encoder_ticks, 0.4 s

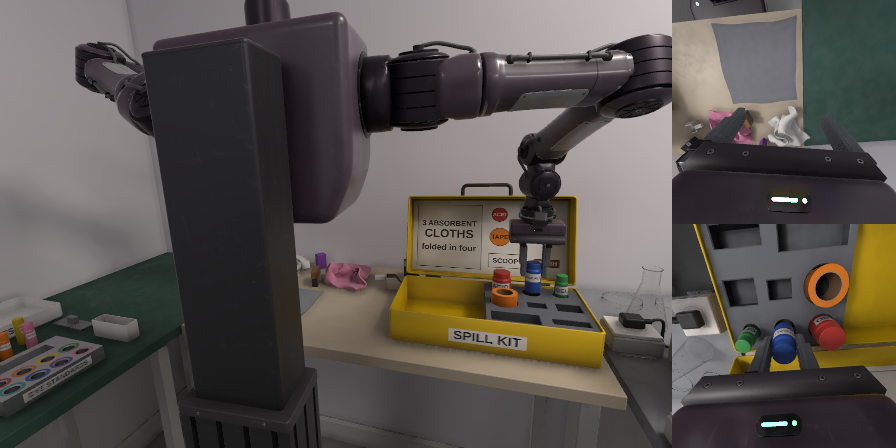R joints 98 83 -119 97 -69 -2 108, 391 -474 128, 0 0 -100, 8 100 0, 33. L joints 143 59 -140 117 -78 21 124, 418 311 312, 0 0 -100, 26 97 0, 110. Torso joints 819. Base. Camera -508 -256 450, 94 27 -22, 27 -96 -5
3162,2990,692,3151,1268,2027,3280,33,3677,2724,457,3381,1165,2283,3458,110,819,0,0,2048

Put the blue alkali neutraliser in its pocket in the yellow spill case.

3162,2987,693,3152,1268,2028,3283,25,3677,2724,457,3381,1165,2283,3458,110,819,0,0,2048
